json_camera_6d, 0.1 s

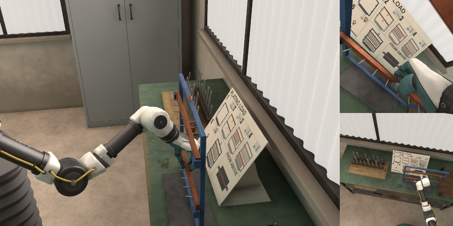R 60 177 1180, 3 90 44, 97 -13 20, 6, tips 14 34 124, 20 55 125, 4 54 125, -12 52 122, -28 52 109. Base. Camera 1681, -3 -87 -49
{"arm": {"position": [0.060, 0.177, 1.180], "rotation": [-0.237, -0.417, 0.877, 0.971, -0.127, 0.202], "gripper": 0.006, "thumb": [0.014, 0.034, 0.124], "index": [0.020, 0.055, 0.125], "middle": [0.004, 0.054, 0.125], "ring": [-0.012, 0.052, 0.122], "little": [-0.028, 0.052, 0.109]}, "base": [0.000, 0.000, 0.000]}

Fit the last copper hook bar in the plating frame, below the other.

{"arm": {"position": [0.060, 0.175, 1.178], "rotation": [-0.236, -0.417, 0.878, 0.971, -0.129, 0.199], "gripper": 0.000, "thumb": [0.014, 0.070, 0.107], "index": [0.019, 0.031, 0.111], "middle": [0.005, 0.047, 0.121], "ring": [-0.011, 0.044, 0.118], "little": [-0.027, 0.052, 0.109]}, "base": [0.000, 0.000, 0.000]}
